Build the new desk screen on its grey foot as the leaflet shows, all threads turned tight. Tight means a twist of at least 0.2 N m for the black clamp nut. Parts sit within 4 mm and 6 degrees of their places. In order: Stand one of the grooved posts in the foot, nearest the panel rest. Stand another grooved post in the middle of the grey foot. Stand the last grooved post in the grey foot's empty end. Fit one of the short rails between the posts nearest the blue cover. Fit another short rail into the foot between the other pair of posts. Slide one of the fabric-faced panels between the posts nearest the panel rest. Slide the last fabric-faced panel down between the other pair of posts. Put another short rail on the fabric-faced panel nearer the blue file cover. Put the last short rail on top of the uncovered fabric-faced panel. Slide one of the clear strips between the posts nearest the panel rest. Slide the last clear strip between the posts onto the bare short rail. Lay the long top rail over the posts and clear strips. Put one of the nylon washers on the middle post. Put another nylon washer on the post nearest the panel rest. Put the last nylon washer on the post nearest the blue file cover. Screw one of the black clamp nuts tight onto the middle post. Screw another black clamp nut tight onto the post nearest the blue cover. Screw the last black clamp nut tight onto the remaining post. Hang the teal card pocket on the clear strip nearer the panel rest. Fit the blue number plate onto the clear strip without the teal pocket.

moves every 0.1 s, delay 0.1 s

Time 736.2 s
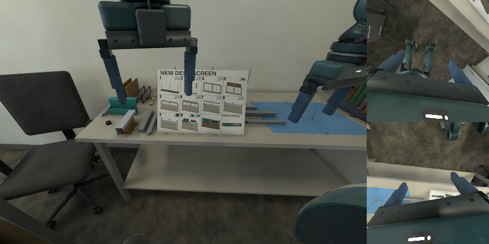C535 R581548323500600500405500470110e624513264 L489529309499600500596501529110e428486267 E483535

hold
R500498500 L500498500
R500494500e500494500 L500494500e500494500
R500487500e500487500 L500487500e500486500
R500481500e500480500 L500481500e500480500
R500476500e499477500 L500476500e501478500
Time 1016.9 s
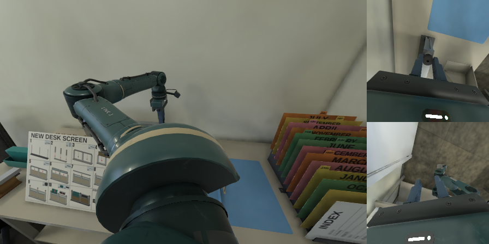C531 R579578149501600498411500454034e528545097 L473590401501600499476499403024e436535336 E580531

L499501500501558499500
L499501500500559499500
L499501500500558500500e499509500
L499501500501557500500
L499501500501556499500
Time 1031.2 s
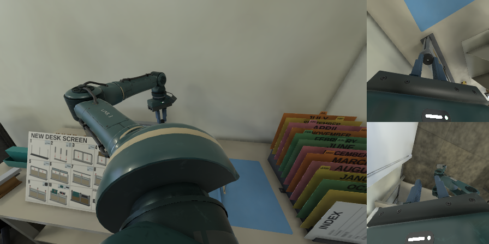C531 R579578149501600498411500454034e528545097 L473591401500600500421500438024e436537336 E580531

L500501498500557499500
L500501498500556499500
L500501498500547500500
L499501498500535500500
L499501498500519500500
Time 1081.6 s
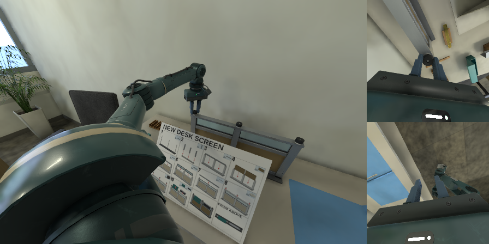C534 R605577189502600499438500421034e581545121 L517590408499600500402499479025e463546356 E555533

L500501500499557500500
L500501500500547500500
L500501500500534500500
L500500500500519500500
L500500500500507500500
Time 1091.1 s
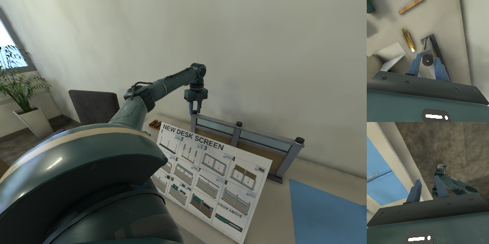C534 R605577189502600499438500421034e581545121 L517590408498600500588501547034e464548356 E555533

L500501500500443500500
L500500500500443499500
L500500500501443500500
L499500500501446500500
L500500500500455500500
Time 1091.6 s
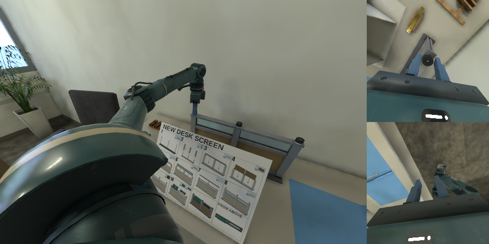C534 R605577189502600499438500421034e581544121 L517590408499600500506500600034e464548356 E555533

L500500500500468500487
L500500500500493500500
L500500500500517500500
L500500500500538500494
L500500500500550500500e498495500
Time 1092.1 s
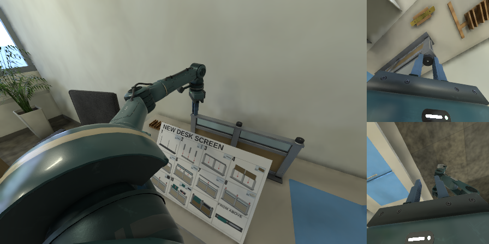C534 R605577189502600499438500421034e581544121 L517591408499600500497500600024e464549356 E555533

L500500500500555500500
L500500500499557500500
L500500500499558500500
L500500500499557500500
L500500500500557500500
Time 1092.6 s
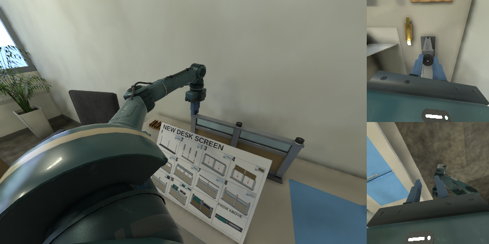C534 R605577189502600499438500421034e581545121 L517591408499600500577501564024e464548356 E555533

L500500500500557500500
L500500500499557500500
L500500500499557500500e499496500
L500500500499557500500
L500500500500557500500
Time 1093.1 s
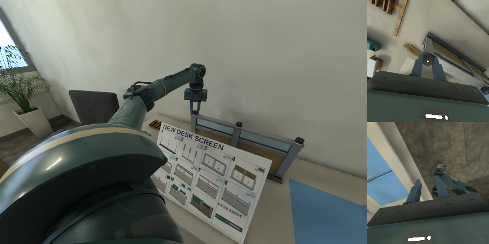C534 R605577189502600499438500421034e581545121 L517591408499600500591501459024e463547356 E555533

L500500500500557500500
L501500500500558500500
L501500500500557501500
L500500500500486500500
hold
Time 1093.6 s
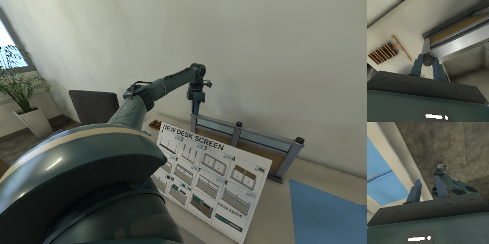C534 R605577189502600499438500421034e581545121 L517591408500600500531500405025e463548356 E555533

hold
hold
hold
L500500500500500500490
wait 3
L500500500500502500500
L500500500500508500500
L499500500500512500500
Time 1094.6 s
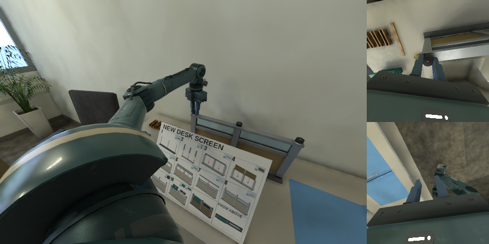C534 R605577189502600499438500421034e581545121 L517591408500600500561500421023e463548356 E555533

L499500500500509500500
hold
hold
L500500500500507500500
L500500500500512500500
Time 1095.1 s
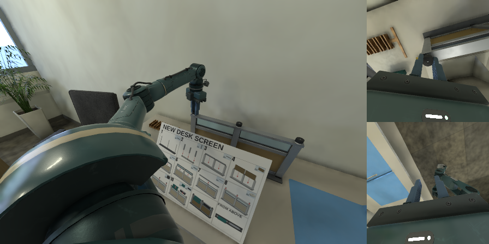C534 R605577189502600499438500421034e581545121 L517591408500600500553500415023e463548356 E555533

L500500500500510500500
hold
hold
L499500500500502500517
hold
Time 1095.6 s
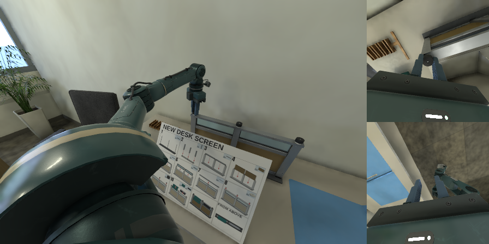C534 R605577189502600499438500421034e581545121 L517591408500600500544500410023e463548356 E555533

hold
hold
hold
hold
L500491500500500500514
L499481500
